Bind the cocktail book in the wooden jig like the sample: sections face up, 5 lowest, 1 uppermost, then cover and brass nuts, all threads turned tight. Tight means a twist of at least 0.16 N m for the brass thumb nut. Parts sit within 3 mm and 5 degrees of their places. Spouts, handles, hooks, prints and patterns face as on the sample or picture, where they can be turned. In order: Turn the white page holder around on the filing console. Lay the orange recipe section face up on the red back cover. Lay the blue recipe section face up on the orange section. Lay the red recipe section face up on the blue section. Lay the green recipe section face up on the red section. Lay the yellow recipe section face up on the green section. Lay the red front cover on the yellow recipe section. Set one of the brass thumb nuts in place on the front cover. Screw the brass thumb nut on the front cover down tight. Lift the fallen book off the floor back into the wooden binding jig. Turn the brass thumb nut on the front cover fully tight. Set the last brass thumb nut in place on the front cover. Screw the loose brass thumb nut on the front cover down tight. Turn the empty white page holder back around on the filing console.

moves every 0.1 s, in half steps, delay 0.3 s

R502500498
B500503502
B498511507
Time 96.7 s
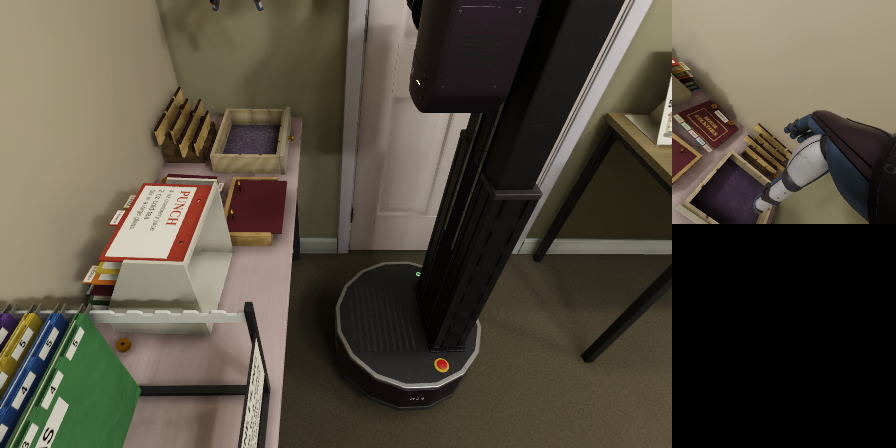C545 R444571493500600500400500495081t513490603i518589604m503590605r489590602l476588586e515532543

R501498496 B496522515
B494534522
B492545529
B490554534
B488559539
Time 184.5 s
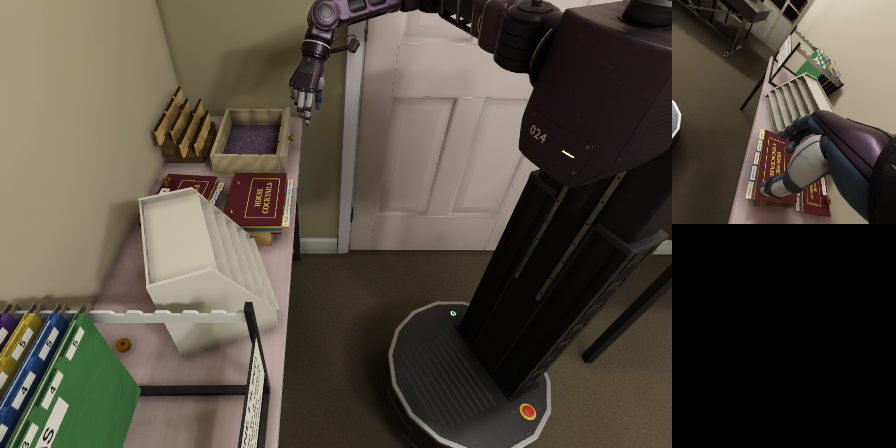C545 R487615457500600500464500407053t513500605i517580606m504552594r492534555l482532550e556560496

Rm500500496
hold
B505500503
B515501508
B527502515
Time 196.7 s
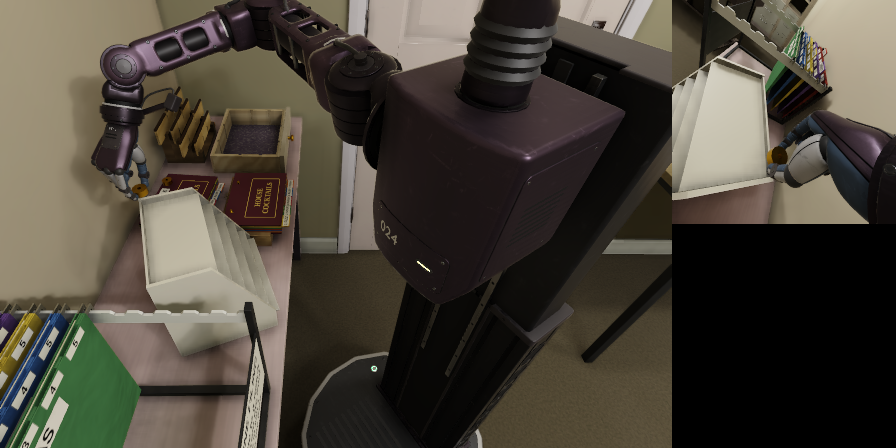C545 R414615389503600508472509404011t514523604i514555605m505537552r491536547l482535543e476558437

B485499421
B486499427
B487499433
B489500442
B491499453
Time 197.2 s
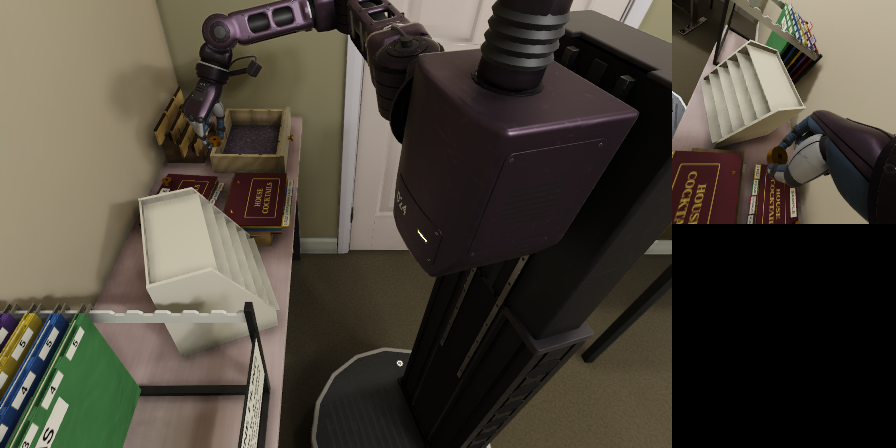C545 R440615429505600507446509416011t514523604i514555605m505537552r491536547l482535543e513558457

B493499465
B496499477
hold
hold
hold
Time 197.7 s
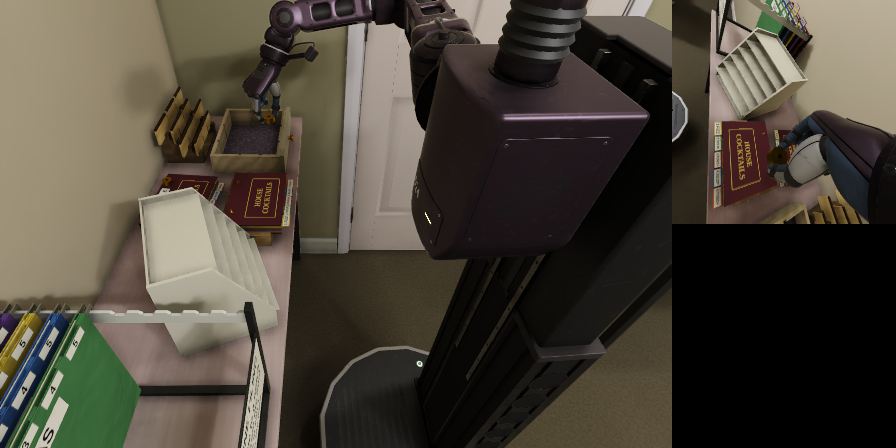C545 R464615451506600506431509428011t514523604i514555605m505537552r491536547l482535543e540558465

B500500499
R491498497500496500500
R475500494500492500500
R451502488500486500500
R432508479500480500500
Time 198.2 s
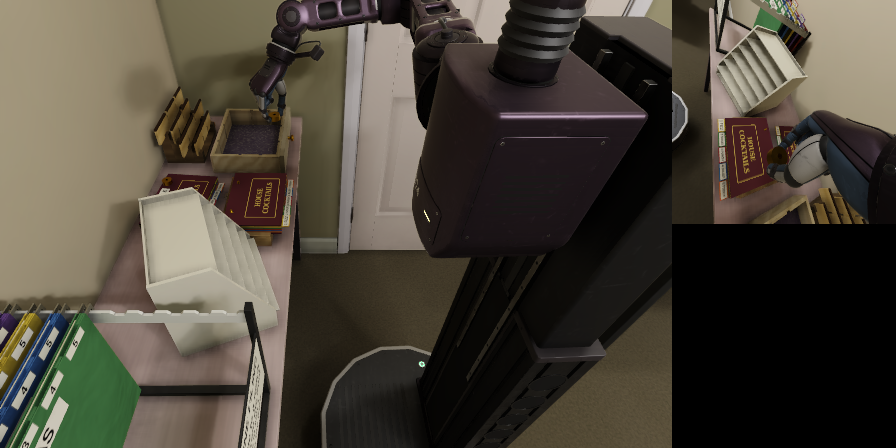C545 R466615453506600506429509430011t514523604i514555605m505537552r491536547l482535543e542558465

R420516469500476500500
R414528455500476502500
R412540443500478502500e402546473
R416556435500480502500e411592464
R428578431500486500500e424618454
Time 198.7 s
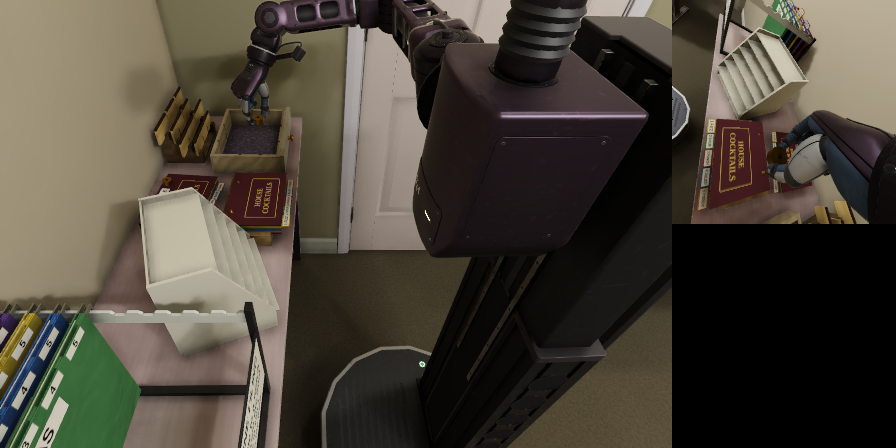C545 R454617450506600506439508421011t514523604i514555605m505537552r491536547l482535543e529561464

R446598430e443628447
R465610435498500502500e467624445
R488604449500506502500e492602453
R504594463500508502500e510586462
R514576473500510502500e520566472
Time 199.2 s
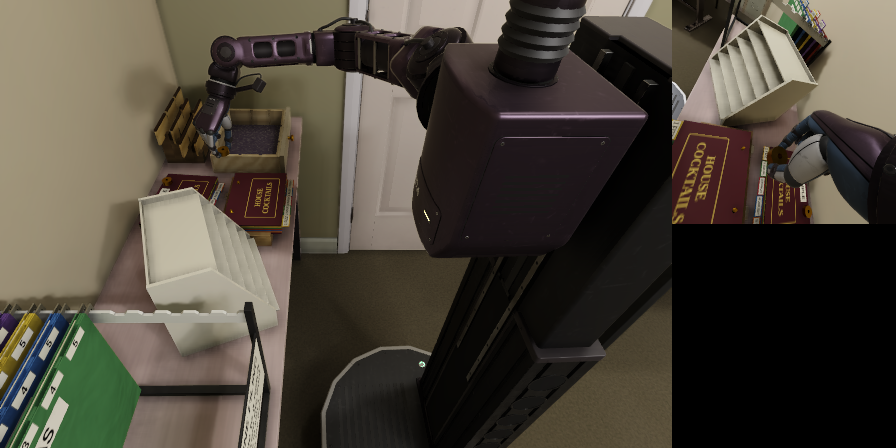C545 R436632435505600506450508414011t514523604i514555605m505537552r491536547l482535543e509581455

R516558483500508502500e521548480
R513536490e516528487
hold
hold
hold
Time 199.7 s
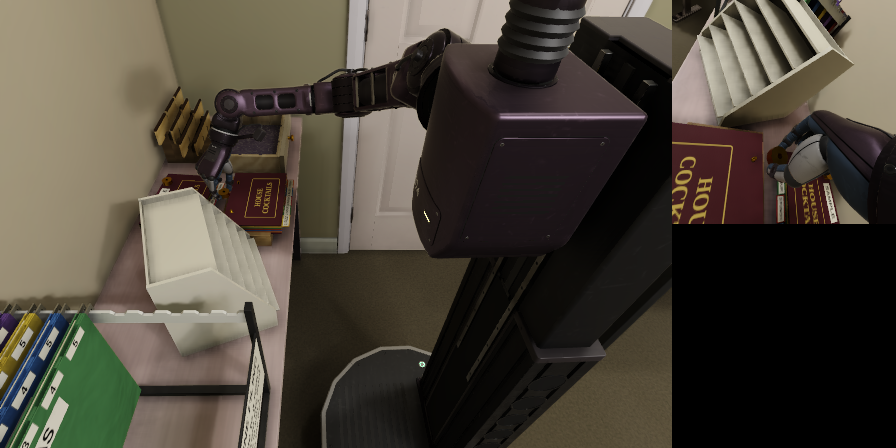C545 R436653427504600505445507417011t514523604i514555605m505537552r491536547l482535543e510601447

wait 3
R502496498
hold
R502498500500502500500
hold
hold
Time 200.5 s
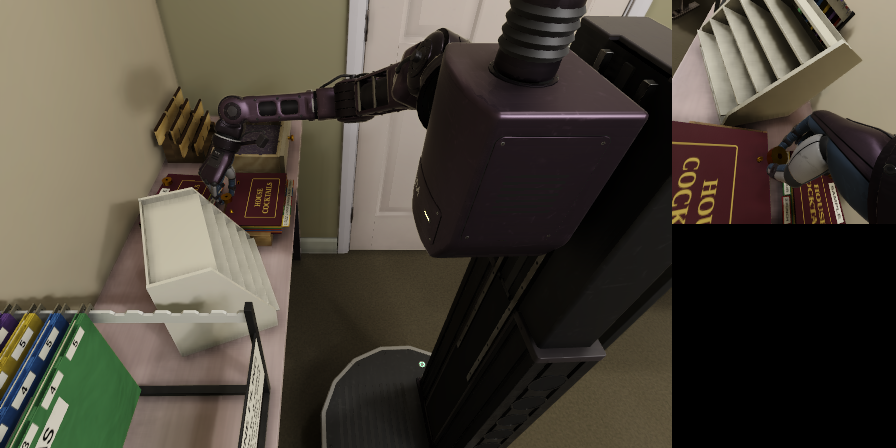C545 R437655426504600506445507417011t514523604i514555605m505537552r491536547l482535543e511602446

R507510493
R513522490
R513528490
R507522495
R504512497
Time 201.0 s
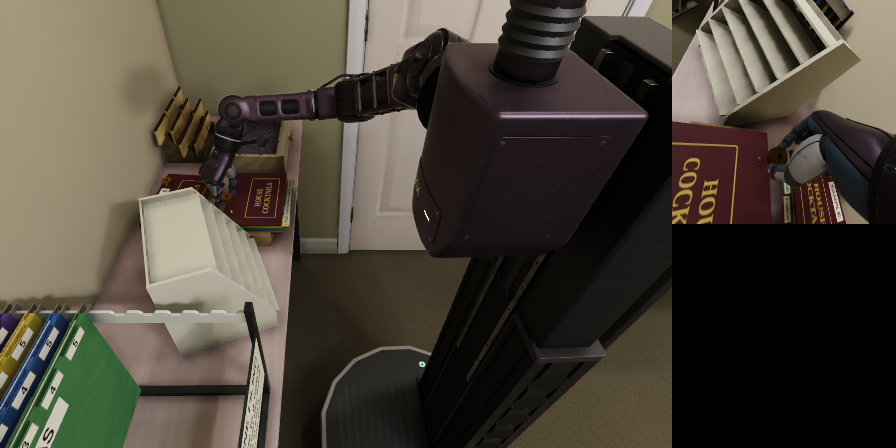C545 R437655426504600506444507417011t514523604i514555605m505537552r491536547l482535543e511602446

hold
hold
hold
R500500498
R500502498
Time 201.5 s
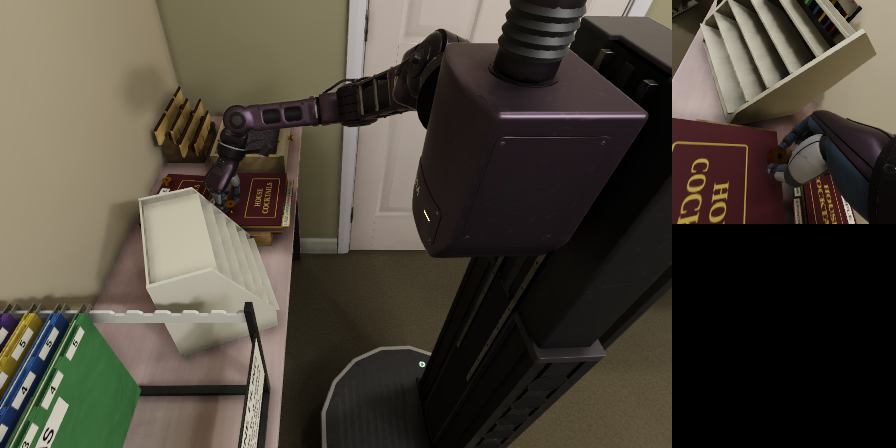C545 R439660425504600505444507417011t514523604i514555605m505537552r491536547l482535543e513604445

R500504498
R502506498
R502506498
R502504498
R502504498
R502498498
hold
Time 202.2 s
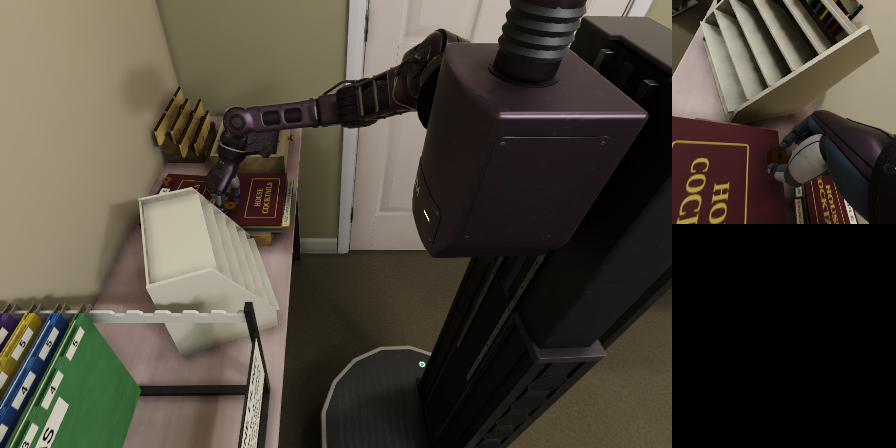C545 R438661425504600505444507417011t514523604i514555605m505537552r491536547l482535543e512605445

R500498500
hold
hold
hold
hold
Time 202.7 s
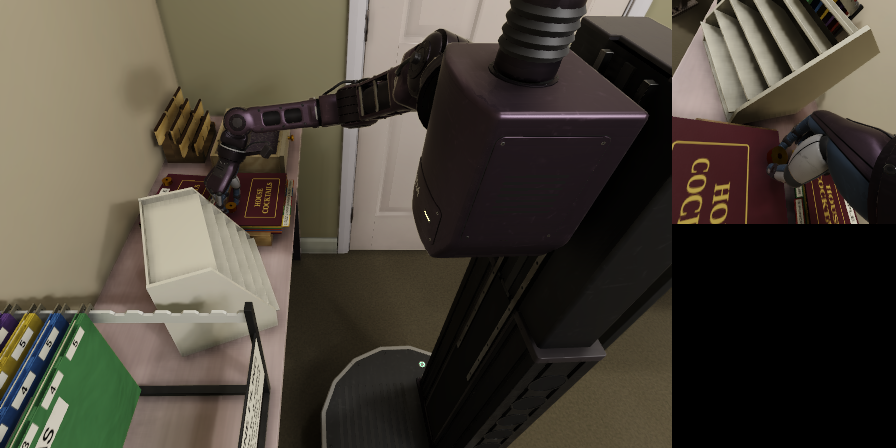C545 R439661425504600505444507417011t514523604i514555605m505537552r491536547l482535543e513605445

R502500498
hold
R502502498
R500504498
hold
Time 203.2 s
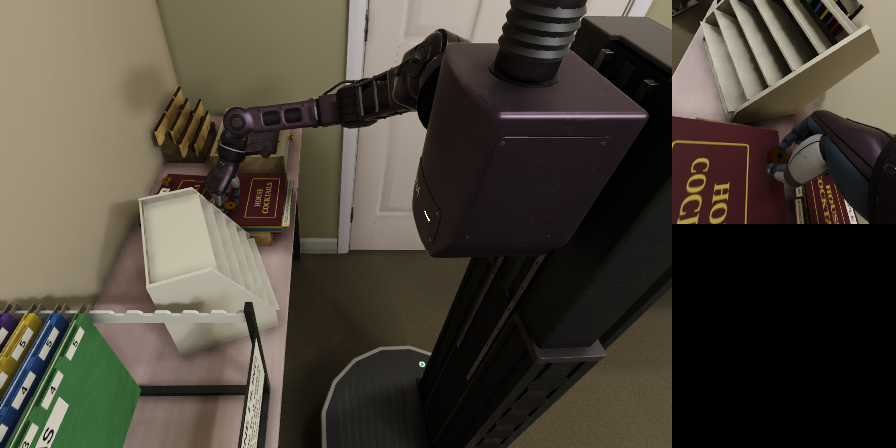C545 R439661425504600505444507417011t514523604i514555605m505537552r491536547l482535543e512605445

R502498498
Rt501518494
hold
R500500498
hold
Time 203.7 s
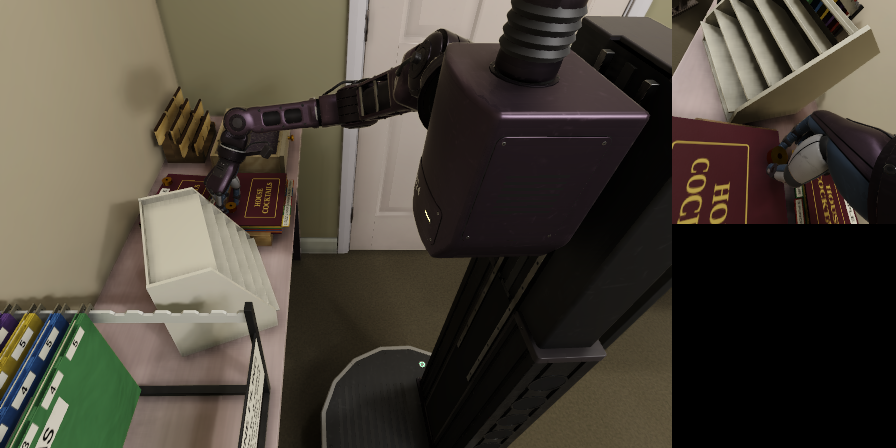C545 R439661425504600506444507417011t514523604i514555605m505537552r491536547l482535543e512605445

hold
hold
R502500498
hold
R499500496
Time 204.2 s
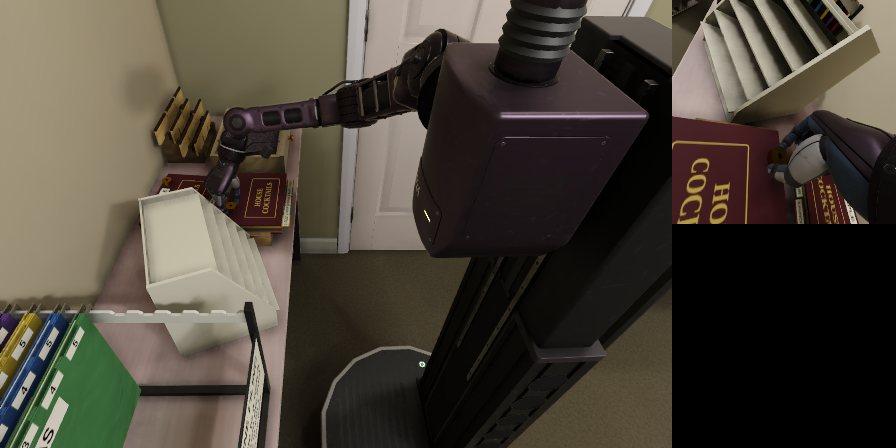C545 R439661425504600506444507417011t514523604i514555605m505537552r491536547l482535543e512605445

R498500498
hold
R500498502
hold
R502498502
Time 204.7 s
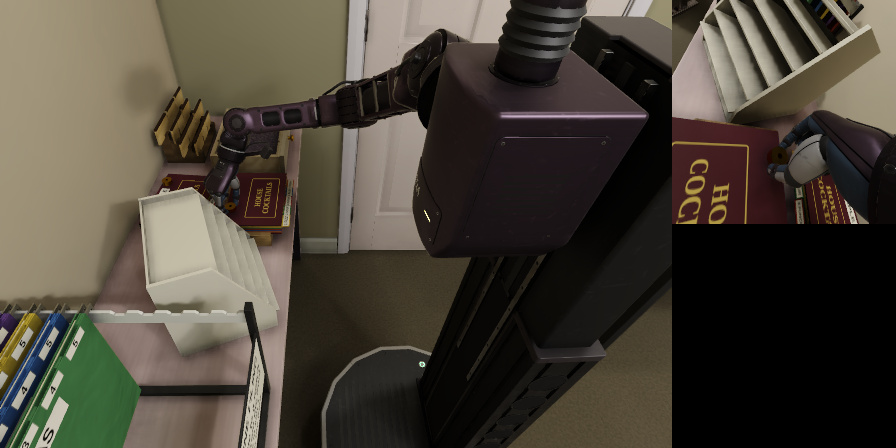C545 R438661425504600506444507417011t514523604i514555605m505537552r491536547l482535543e512605445

R504500499
hold
R504498497
R502500498
hold
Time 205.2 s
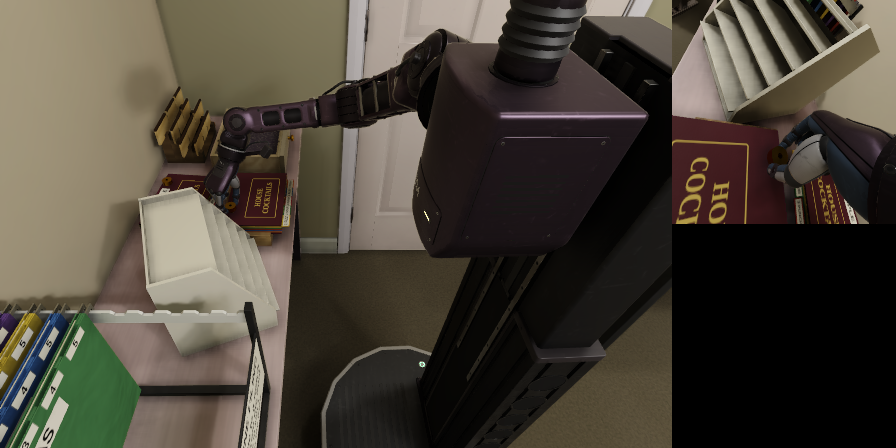C545 R438661425504600505444507417011t514523604i514555606m505537552r491536547l482535543e512605445

hold
hold
R500496498498500498500
R500492498495500495500
R500492500492500489500
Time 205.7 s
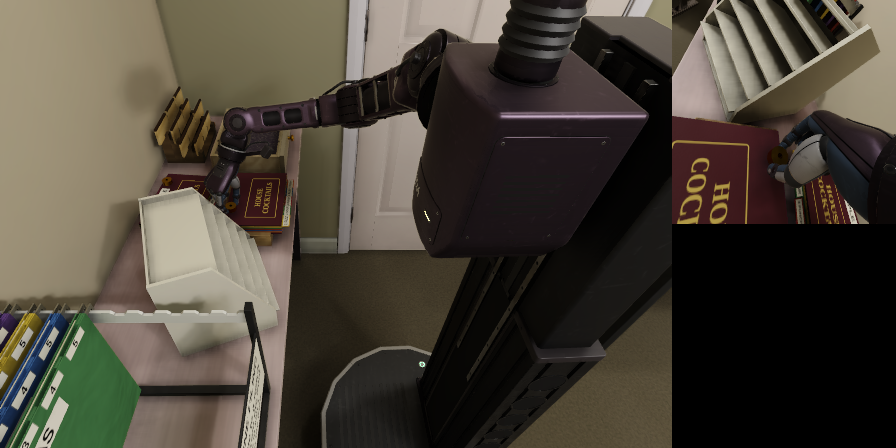C545 R439661425504600505444507417011t514523604i514555606m505537552r491536547l482535543e513605445

R500496500491500485500
R498498498494500489500
hold
hold
hold
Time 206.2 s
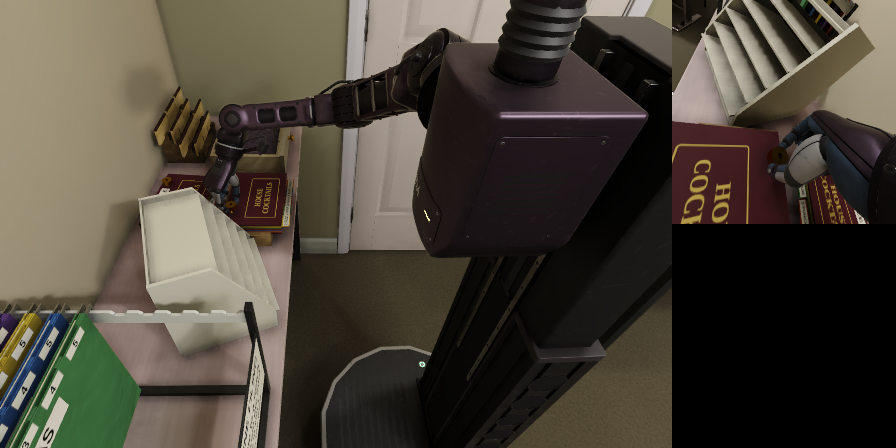C545 R439661425512599500445507417011t514523604i514555606m505537552r491536547l482535543e510604444

hold
R502502500
R502504500
R502504498
R500504498
hold
R502504498
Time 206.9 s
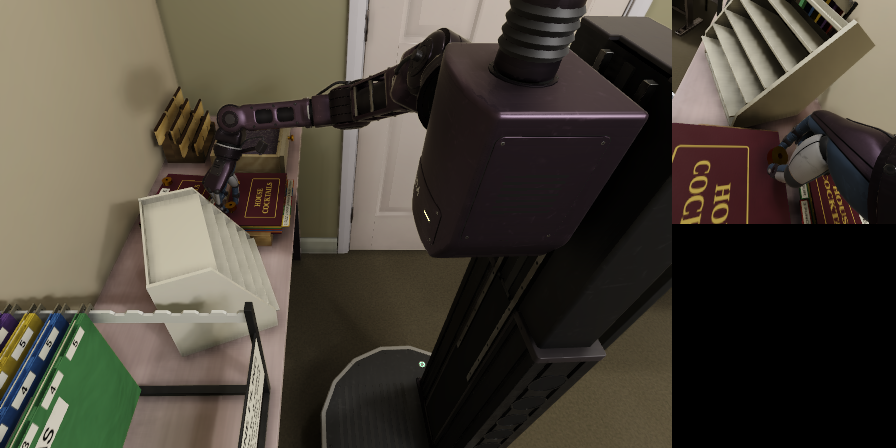C545 R439661425513599500445507417011t514523604i514555606m505537552r491536547l482535543e509605443

R502498498
hold
hold
hold
hold
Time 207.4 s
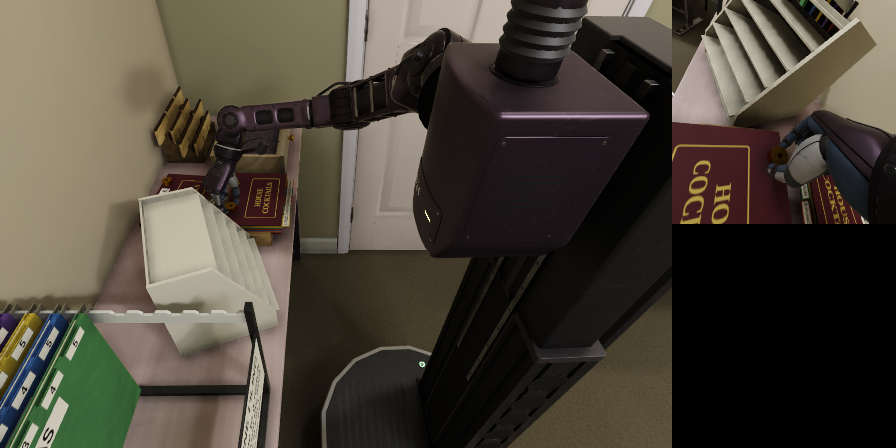C545 R439661425512599500445507417011t514523604i514555606m505537552r491536547l482535543e509605443

hold
R500502498
hold
R504504497t503517495
hold
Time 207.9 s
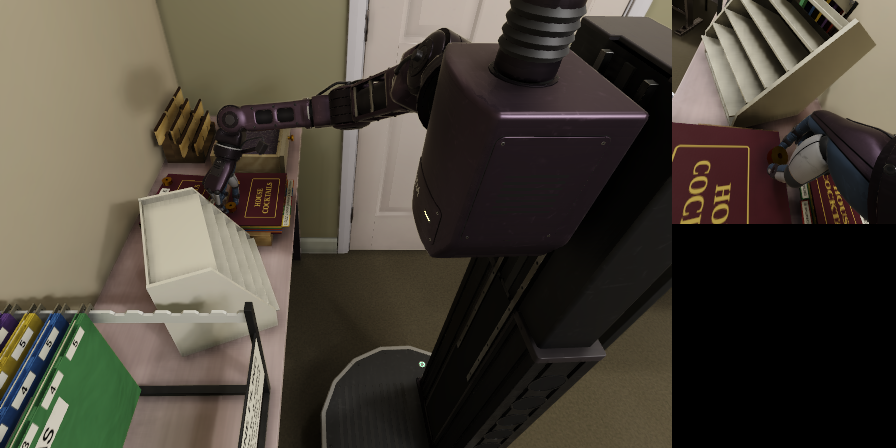C545 R439661425512599500445507417011t514523604i514555606m505537552r491536547l482535543e509605443

R501504496
hold
R497502496
R498502498
R498502500
